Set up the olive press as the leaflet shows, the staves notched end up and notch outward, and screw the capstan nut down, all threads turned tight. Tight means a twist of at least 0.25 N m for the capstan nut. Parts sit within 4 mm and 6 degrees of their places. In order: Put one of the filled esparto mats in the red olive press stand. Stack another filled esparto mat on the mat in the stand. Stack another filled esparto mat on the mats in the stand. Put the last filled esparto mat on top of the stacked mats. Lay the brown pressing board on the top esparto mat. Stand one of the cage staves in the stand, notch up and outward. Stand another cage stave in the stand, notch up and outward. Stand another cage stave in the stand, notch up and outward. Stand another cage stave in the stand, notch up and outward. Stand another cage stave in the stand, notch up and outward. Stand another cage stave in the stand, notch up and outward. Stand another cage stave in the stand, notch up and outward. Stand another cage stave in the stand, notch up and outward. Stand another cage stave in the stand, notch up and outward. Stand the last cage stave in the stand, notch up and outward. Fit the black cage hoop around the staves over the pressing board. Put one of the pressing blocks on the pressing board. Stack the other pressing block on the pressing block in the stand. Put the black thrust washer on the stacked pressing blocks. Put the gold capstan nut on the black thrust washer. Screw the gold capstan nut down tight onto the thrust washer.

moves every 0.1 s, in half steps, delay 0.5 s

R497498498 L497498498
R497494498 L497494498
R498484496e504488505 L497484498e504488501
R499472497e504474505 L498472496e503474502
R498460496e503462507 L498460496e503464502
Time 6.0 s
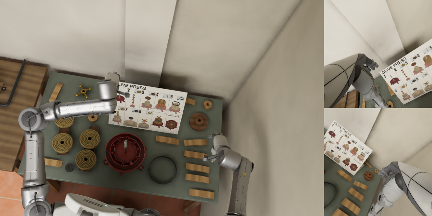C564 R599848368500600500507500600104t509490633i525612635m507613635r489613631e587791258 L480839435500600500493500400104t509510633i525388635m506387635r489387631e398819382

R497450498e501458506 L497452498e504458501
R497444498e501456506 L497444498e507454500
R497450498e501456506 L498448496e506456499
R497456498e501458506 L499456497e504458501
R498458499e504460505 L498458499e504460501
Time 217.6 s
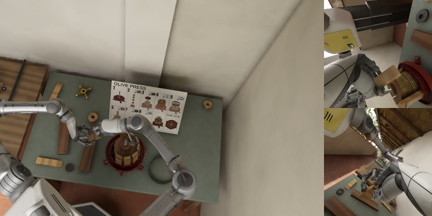C564 R464863386457590505410457498005t516537634i525559636m506558635r489545561e559825318 L455876387590543501502494600033t515474634i525424635m506424636r489453560e330832391

Rt500516494i498491496 L493494496i501501500r500501506
Rt500516494 L479488496r500501505e483502486
Rt499516495 L460482500499498502500t500499500r500501504e470502473
Rt499517495 L441478506496496502500e456494461
R497500493499506494500t499517495m500492497 L436492525492488509500e456500459
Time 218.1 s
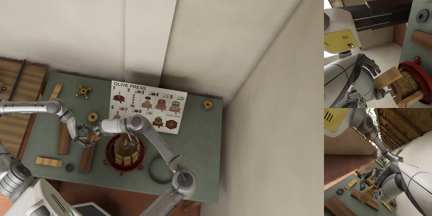C564 R464863386457590505410457498005t516537634i525559636m506558635r489547560e559825318 L454876387590543501502494600049t513482634i525416635m506417635r489455565e330832391

R494504487498516484500t499517495 L438516550486476517500e467512463
R492510483496530473500t499517495 L443534568480470523500e479508477
R490518486493544464500t499517494 L444540573478466526500
R493526496492550458500t499517494 L445540576478466529500
R501534513490552457500t499516494m499492496 L442540577480466527500
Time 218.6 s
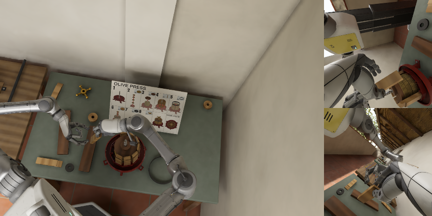C564 R464863385458591505409458500005t516537634i525559635m506558635r489547560e560824318 L443873390589546503498497600048t513481634i526417635m506417636r489456571e321830382

R510542535490552457500t498516494 L442540577480464527500
R520548557491552456500t498516495 L442540577480464527500e504486508
R527544561495546461500t498516495e345406553 L445540576480466527500e513492513
R525534553497534469500t498516495 L446538577480466527500
R518518534499520480500t498517494 L448538576480466527500
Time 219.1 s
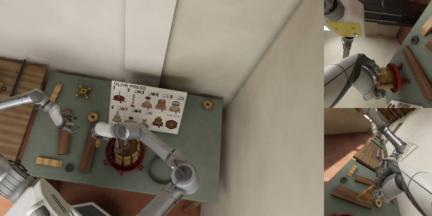C564 R463870385492599508408490538005t516537634i525559635m507558636r489547560e552793322 L427884410573567516468512594048t513481634i526417635m506417636r489456571e317828378

R508508513501510491500t498517494i499492497 L448540576480464527500
Rt498517494 L448538576481464528500
R501498496501500498500t498517494 L448540576481466528500
Rt498516494 L445542579481466528500e538528533
Rt498516494 L444542581480466527500e548528539
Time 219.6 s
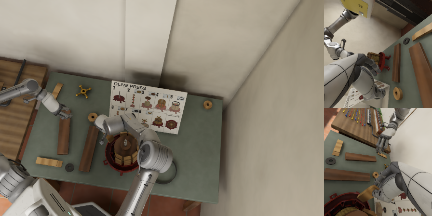C564 R470881398523597498428518567005t516537634i525559635m506558636r489547560e521772332 L410896432548586519437519575048t513481634i526417635m506417636r489456571e319827381

Rt497516494 L447540580480466527500
Rt497516495 L447542580481466528500
Rt497516495 L455546568485470526500
Rt497516495 L469552547490478519500
Rt497517494 L485544523495488511500
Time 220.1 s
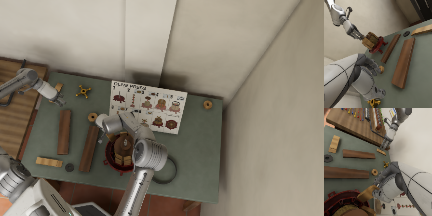C564 R470881399524597498429519568005t516537634i526558635m506558636r489547560e519771333 L394908453520597511413513548047t513481634i526417635m506417636r489456571e328834389

Rt497517494 L496522507498496506500
Rt497517494
Rt497516494
Rt497516495
Rt497516495
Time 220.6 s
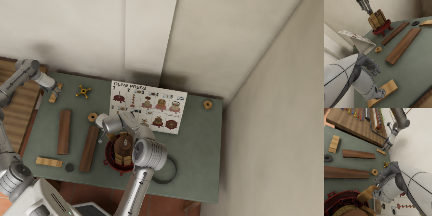C564 R470881399524597498429519568005t516537634i526558635m506558636r489547560e519771333 L383921468502600499403502526047t513481634i526417635m506417636r489456571e343843397

Rt497516495
R500498500t497517494 L501496498
Rt497517494 L501496498
Rt496517494
Rt496516494
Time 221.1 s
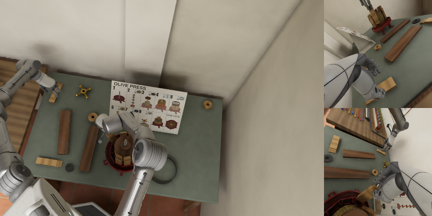C564 R470881399524597498429519568005t516537634i526558635m506558636r489547560e519771333 L383922468500600499403500526047t513481634i526417635m506417636r489456571e344843398

Rt496516494
R503500495t496516494 L501500496
R509502487506498499500t496516495 L501516496
R516506479510498499500t496516495 L501536496
R521510476510498499500t496516495 L501550496
R522512478507498500500t496517494 L502552497
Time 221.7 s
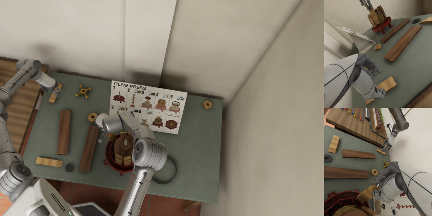C564 R470881399524597498429519568005t516537634i526558635m506558636r489547560e519771333 L383922469500600499403501526047t513481634i526417635m506417636r489456571e344844398

R513510484t496517494 L502538497
R504508493t496516494 L501520496
R501506496t496516494 L501506496
R498504496t496516494
R493502496t496516495
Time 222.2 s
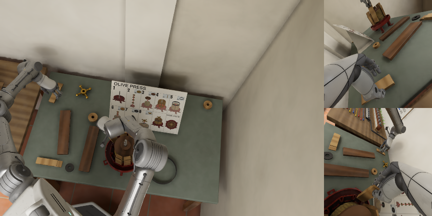C564 R474883396525597505428515568005t516537634i526558635m506558636r489547560e520768331 L383931469501600499403501526047t513481634i526417635m506417636r489456571e349850399

R489500498t495516495
R488500497t495516495
R489500498t495516494 Lm501500500
R502500497500500507500t495516494
R517500497500500514500t495516494
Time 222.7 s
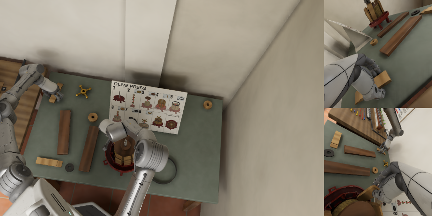C564 R474885395524597505428514568005t516537634i526558635m506558636r489547560e519769332 L383935469500600499403501526047t513481634i526417635m506417636r489456571e351852399

R529502495501500520500t495516495
R535504494502500523500t495516495m500492496
R538508494501500524500t495516495
R535512494502500523500t495516495
R527514496502502516500t495516495
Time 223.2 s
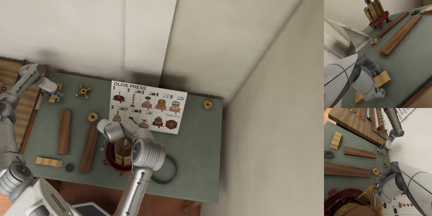C564 R473886395521598505428512568005t516537634i526558635m506558636r489547560e524772331 L383935469501600499403501526047t513481634i526417635m507417635r489456571e351852399

R515514496502502508500t495516494
R505508496t495516494 L498498496
R499502497t495516494
Rt495516494 Lm499500500
Rt495516495
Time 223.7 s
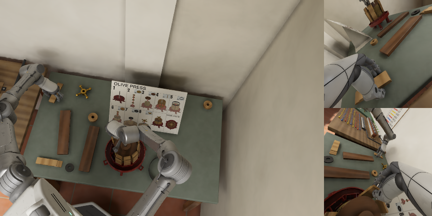C564 R481888394502600506427497568005t516537634i526558635m507558636r489547560e549790324 L383935469500600499403500526047t513481634i526417635m507417635r489456571e351852399

Rt495516495
Rt495516495
Rt496512496i498494498m499494497 Lt500499500i500502500m500502500
Rt498504499i499498499m500498499 Lt501495500i500505500m500505500
Rt500499500i500501500m500501500 Lt501492500i500508500m500509500
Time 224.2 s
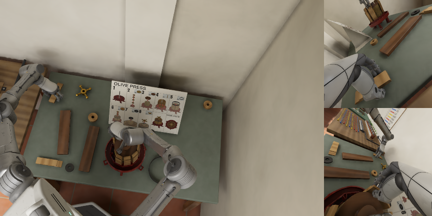C564 R482890394500600506427496568005t516537634i526558635m507558636r489547560e550792323 L383935469500600499403500526047t513481634i526417635m507417635r489456571e351852399

Lt502489500i500510500m500510500
Ri500501500m500501500 Lt502489500i500510500m500510500
Rt500500499i500501500m500501500 Lt501495500i500505500m500502500
Rt500497500i500503500m500503500 Lt501489498i499504499m500505498r500500499
Rt499493500i500508500m500508500r500499503 Lt502477493i498509497m500510496r500500497
Rt498491500i500512500m500512499r500499506 Lt503467488i498515495m500515493
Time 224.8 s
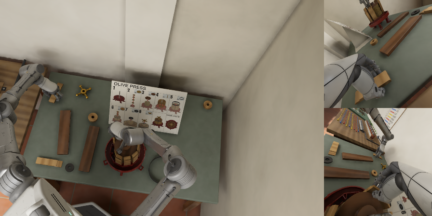C564 R482890394500600506427496569009t516535634i526559635m507559636r489547560e550792323 L383935469500600499403500526034t514475634i526425635m506425636r489456571e351852399

Rt498490500i500513500m500514499r500499506 Lt503468488i498515495r500500497
Rt498490500i500513500m500513499r500499506 Lt503467488i498518494m499518493r500500497
Rt499492500i500509500r500498505 Lt503467489r500500497
Rt499496500r500498504 Lt503467489r500500497
Rt500499500 Lt503467488i497517495r500499497
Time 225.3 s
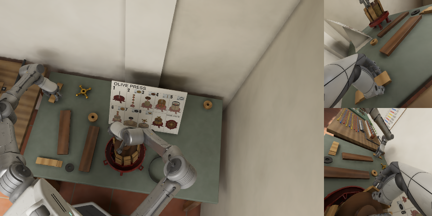C564 R482890395500600506427496569022t515529634i526567635m507567636r489546563e550792323 L383935469500600499403500526029t515473634i526427636m507427635r489456569e351852399

Rt500502500 Lt503468489m499516494r500499497
Lt503468489i498516495r500499497
L501494496t503469489
R499490497 L501476496t503469490r500499498e494484501
R499480497 L499452497t503470490i498515496
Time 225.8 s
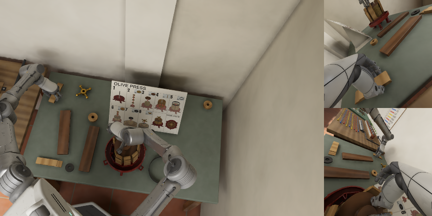C564 R482890394500600506427496569045t513519634i526580635m507580635r489543571e550792323 L383935469500600499403500526029t515473634i526428635m507428635r489456564e351852399

R501460496 L501424496501500498500t503470490m499515494r499499499
R496442495501496503500 L503406488502504497500t503470490
R474432500503484509500 L517412463511516488500t503471490
R452434504508472517500 L531432439517530478500t503471491e437462468
R437436511511462524500 L541448424522540471500t503471491e442472464
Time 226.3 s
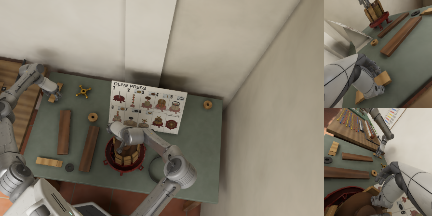C564 R482888395500600507427496569043t514521634i526580635m507580635r489543571e550791323 L383931469500600500403500526029t515473634i526428635m507428636r489454560e348848399

R431440514511456527500 L545454417524544468500t503472491i497514496e448478463
R426442514512456529500 L547458414523546465500t503472491m500514495e457484467
R423442514512456529500 L545460414523548465500t503472491i498514496
R423442514513454530500 L545460414525548466500t503471491
R423446514512456529500 L547460414526548464500t503471490i498515495m500515494
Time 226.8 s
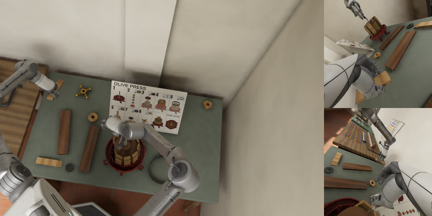C564 R472872396488599510417484553043t514521634i526580635m507580635r489543571e556797320 L389911458514598510411508544029t515473634i526428636m506428636r488454560e331836391

R430468511510464525500 L546458416524546463500t503471490
R442490507508476517500 L548460417523546465500t502472491m499515494e491504489
R467500502503488509500 L548460417525548466500t503471491e494512491
L550458418525548466500t503470490e496544488
R501500496502500501500 L551460416525548466500t503470490e497584479
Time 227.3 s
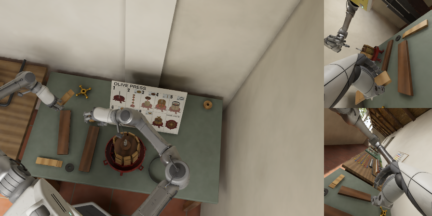C564 R451856400459591509410458514043t514521634i526580635m507580635r489543571e548820329 L403900437549585519442515580029t515473634i526428636m507427636r488454560e320831382

R501498496502500501500 L547462421524546468500t503470490e506600480
L536470438519536472500t503469490m499516494e512576489
L526480457513526480500t503469490e517556497
L515488477507514490500t502470490e514538500
L507494490t502470490e507520500
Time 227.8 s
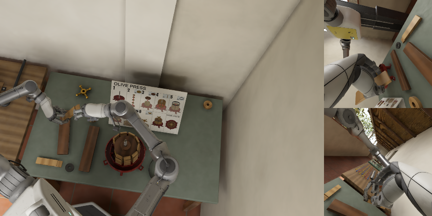C564 R443855402451587507413451502043t514521634i526580635m507580635r489543571e542826333 L417889415578562509485505599029t515473634i525428635m507428636r488454560e317837377

Lt502470490e505506503
Lt502470490
Lt502470490
Lt502470490
R497504498t501503500i500497500m499497500 Lt502470490
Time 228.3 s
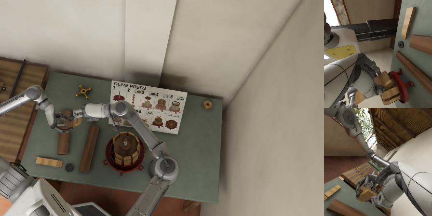C564 R443855402451587507413450502043t514521634i526580635m507580635r489543571e542827333 L424884405587550498505495600029t515473634i525428635m506428636r488454560e319850374

R493516500499498502500t501505500i500495500m499496500 Lt502470490
R489526502m500496500 Lt502470490
R486530500t501504500i500496500m500496500 Lt502470490
R482528498t501503500i500496500m500496500 Lt502470490i499515496
R485526497t501503500i500496500m500496500 Lt501470490
R489518498t501503500i500495500m500496500 Lt501470490
Rt501504500i500495500m500496500 Lt501470490
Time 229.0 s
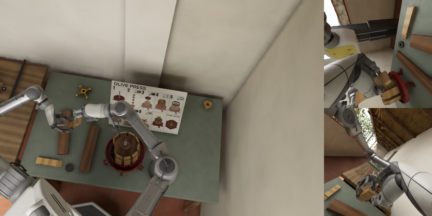C564 R442857402450586506414450501037t514524634i526577635m507577635r489543571e540829334 L424884404587550498505495600029t515473634i525428635m506428636r488454560e319850374

Ri500495500m500496500 Lt501470490m500515494
Rt501504500i500495500m500496500 Lt501471491
R501498496t501503500i500495500m500496500 Lt501471491
Rt501503500i500495500m500496500 Lt501471491
Rt501504500i500495500m500496500 Lt501471491i498514496
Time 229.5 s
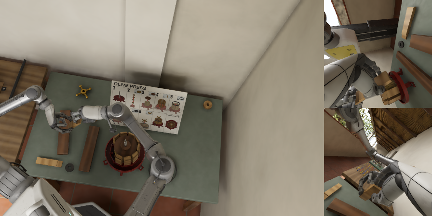C564 R438864403450586506414450501026t515529634i526570635m507571635r489543571e537833335 L423884405587550498505495600029t515473634i526428636m506428636r488454560e319850374

Ri500495500m500496500 Lt501471491
Rt501504500i500495500m500496500 Lt501472491
Rt501504500i500498500m500496500 Lt501472491
Rt500499500i499500499m500496500 Lt501472491
Ri499500499m500495500 Lt501471491
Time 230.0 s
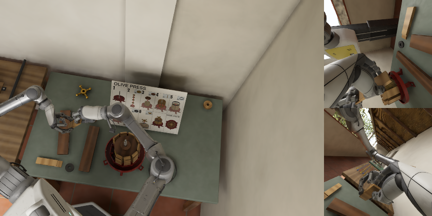C564 R438864403450586506414450501014t516534634i526563635m507565635r489543571e537833335 L423884405587550498505495600029t515473634i526428636m507428636r488454560e319850374

Rt501506499i499494499m500498499 Lt501471491
Rt502515496i499492498m500497498r500500497 Lt501471491
Rt502520494i498490497m499495496 Lt501471491
Rt502518494m499494496r500500497 Lt500485496i499507498m500508497
Rt502518494i497489496m499493496r500500497 Lt500501500i500501500m500501500
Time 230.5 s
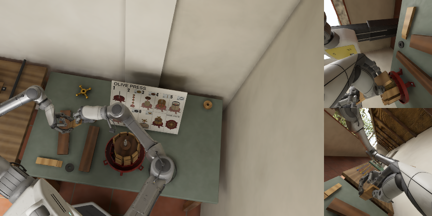C564 R438864403450586506414450501008t516535634i526560636m507560635r489543571e537833335 L423884405587550498505495600029t515473634i526428636m507428636r488454560e319850374

Rt502518494m500493497r500500497 Li500499500m500499500
Rt502518494r500500497
Rt502518494r500501497 Lt500499500i500498500m500499500
Rt502518494r500501497 Lt500500499m500499500
Rt502518494r500501497 Lt499504500i500495500m500495500r500500501
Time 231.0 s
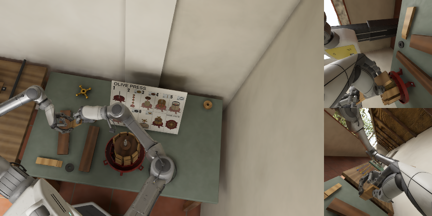C564 R438864403450586506414450501005t516538634i526559636m506559635r489543568e537833335 L424884405587550498505495600030t515474634i526428636m507428636r488454560e319850374

Rt502518494r500501498 Lt499507499i500493499m500491499r500502505
Rt502518494 Lt499506500i500492500r501503507
Rt502518494r500501499 Lt500503500r501503507
Rt502518494r499501499 Lm500499500r501501506
Rt502518494r499502499 Lt500499500i499500500r500500504
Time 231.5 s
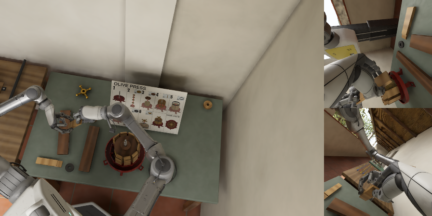C564 R438864403450586506414450501005t516537634i525558636m507559635r489544563e537833335 L423884405587550498505495600034t514476634i526426636m507425636r488454560e319850374

Rt502518494 L492494497e501506498
Rt502518494 L478484497e496514488
Rt502518494 L459480492501500503500r500500501e486502481
Rt502518494 L445482485501502510500e474476478
R511504488501502491500t502518494 L442502469502502526500e471450483
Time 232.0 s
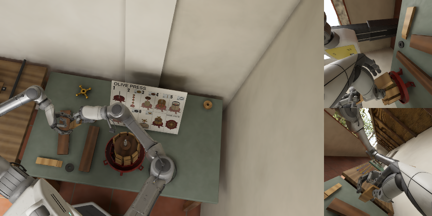C564 R438864403450586506413450501005t516538634i525558636m507559635r489546561e537833335 L423884405587550498505495600049t513482634i526417636m507417635r490457569e319850374

R528514473503504478500t502518494 L452536446502502544500e473438490
R545526453504508462500t502518494 L460560430503502557500e484438499
R561536440504510447500t502517494 L462566424503502560500e496442509
R570542434505510441500t502517494 L460566423503504560500
R569544433504510440500t502517494 L460568426502504562500
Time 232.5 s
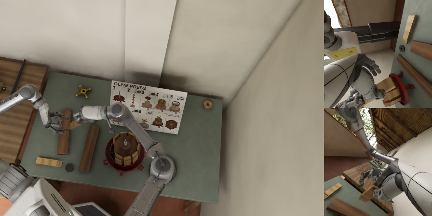C564 R439865402452588506412452502005t516538634i525558636m507559635r488547560e538832335 L412882402582557498506495600048t513481634i525417636m507417635r489457571e313845369

R561540440503510445500t502517494 L462570427502502562500
R552534450502510453500t501517494 L462572427503502560500
R537520467502506468500t501517494 L468570436502502552500
R517506482t501517494 L479570452502500537500
R504500493499500494500t501517494 L488554471502500523500
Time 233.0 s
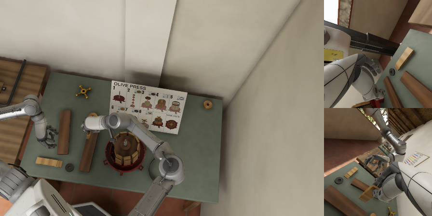C564 R454875390491599513401490508005t516538634i525558636m507559635r488547560e546803329 L401900385546589498510496599048t513481634i525417636m507417635r489457571e311832371

Rt501517494i498488495 L497524486
Rt501517494 L501504496
Rt501517494
Rt502518494i497490496
Rt502518494
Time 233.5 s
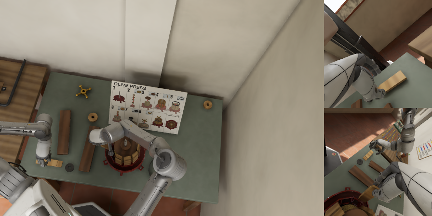C564 R465881381521597514403519514005t516538634i525558636m507559635r488547560e539785329 L391920369503600500512500599048t513481634i525417636m507417635r489457571e317847374

Rt502518494
Rt502518494 L498498499
Rt502518494
Rt502518494i497489496
Rt502518494
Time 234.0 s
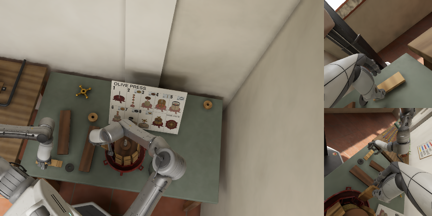C564 R465881381522597514403520514005t516537634i527558636m507559635r488547560e539785329 L391922369501600500512500599048t513481634i525417636m507417635r489457571e317848374

Rt502518494
R502498497t502518494 L501502496
R514502497501504503500t502518494 L501520496
R524506497501510506500 L499538497
R528508497499510504500 L501550498
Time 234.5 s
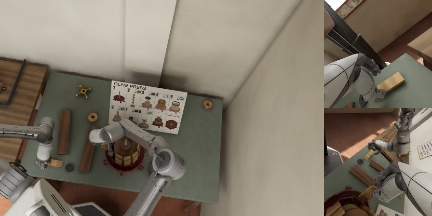C564 R465881381522597514403520514005t516537634i526558636m507559635r488547560e539785329 L390922369501600500512500599048t513481634i525417636m507417635r489457571e317847374

R528510497 L502552497
R517510497 L502540497
R507510497 L499522497
R501506496
R499504494 L499500497
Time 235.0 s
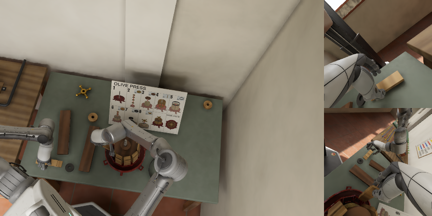C564 R469882381520597513403517518005t516537634i527558636m507559635r488547560e543786327 L390927369501600500512500599048t513481634i525417636m507417635r489457571e318853372

R496502492502500501500
R491500492
R489500491
R491498492499500502500
R501498498496500507500
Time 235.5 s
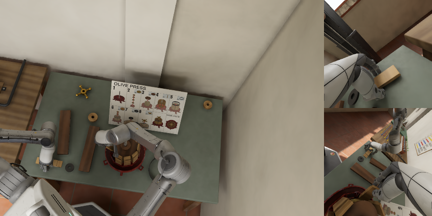C564 R472885381520597512403517519005t516537634i527558636m507559635r488547560e544788327 L390935369501600500512500599048t513481634i525417636m507417635r489457571e319857371

R514500507492500512500
R526504512490500515500i496488495m499494497
R529506514488502518500
R531508515487500520500
R531512515490500519500
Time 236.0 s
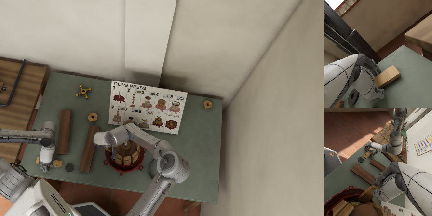C564 R469885379518598512403516519005t516537634i527558636m507559635r488547560e545789327 L390935369501600500512500599048t513481634i525417636m507417635r489457571e319857371

R522516510493500514500
R511516505496500507500
hold
R499502497
hold
